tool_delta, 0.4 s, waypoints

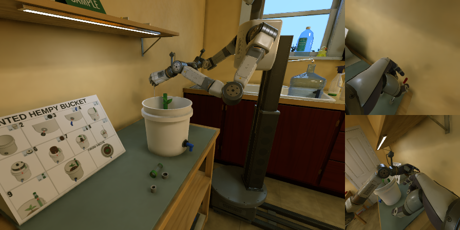R 125 114 1147, 8 46 -88, -97 -18 -19, 55, tips 15 -1 125, 15 94 125, 6 44 74, -10 40 66, -21 39 59. L -114 170 1094, -27 58 77, 94 0 33, 15, tips 15 -26 124, 15 -68 125, 7 -44 74, -10 -40 66, -21 -39 59. Base. Camera 456, 0 34 94, 100 -1 0

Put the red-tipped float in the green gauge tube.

R500500500i500499500m500500500r500500500l500500500 L500499509500500500491t500494500i500508500m500500499r500500499l500500500 B500500500
